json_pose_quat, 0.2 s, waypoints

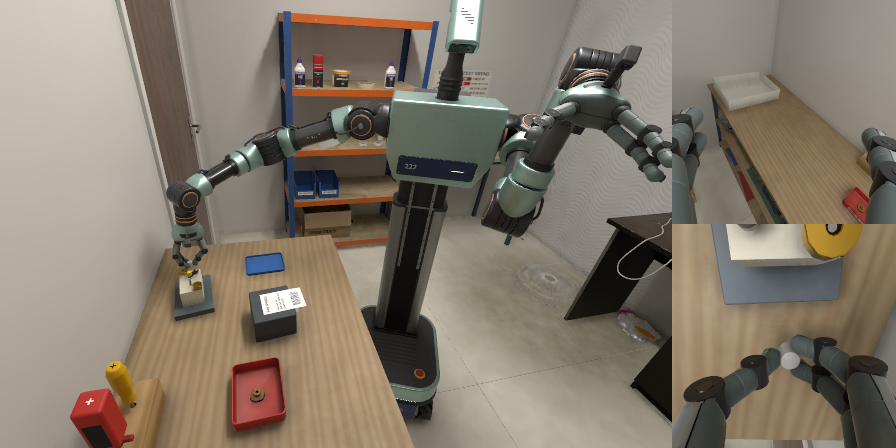R 362 -725 53, 4 -6 -100, 56 -82 8, 6, tips 0 -10 146, 12 13 147, -12 12 147. L 635 116 607, 92 -24 -31, -21 -97 12, 126, tips 0 75 145, 12 -74 147, -12 -74 147. Base. Camera 1101 -140 724, -84 -14 -52, -19 98 5
{"right": {"position": [0.362, -0.725, 0.053], "rotation": [0.036, 0.955, 0.295, 0.011], "gripper": 0.006, "thumb": [0.000, -0.010, 0.146], "index": [0.012, 0.013, 0.147], "middle": [-0.012, 0.012, 0.147]}, "left": {"position": [0.635, 0.116, 0.607], "rotation": [0.111, 0.806, -0.054, 0.578], "gripper": 0.126, "thumb": [0.000, 0.075, 0.145], "index": [0.012, -0.074, 0.147], "middle": [-0.012, -0.074, 0.147]}, "base": [0.000, 0.000, 0.000]}

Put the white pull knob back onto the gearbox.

{"right": {"position": [0.426, -0.683, 0.118], "rotation": [0.035, 0.942, 0.333, 0.012], "gripper": 0.000, "thumb": [0.000, -0.005, 0.143], "index": [0.012, 0.008, 0.145], "middle": [-0.012, 0.010, 0.146]}, "left": {"position": [0.635, 0.117, 0.606], "rotation": [0.112, 0.806, -0.053, 0.578]}}
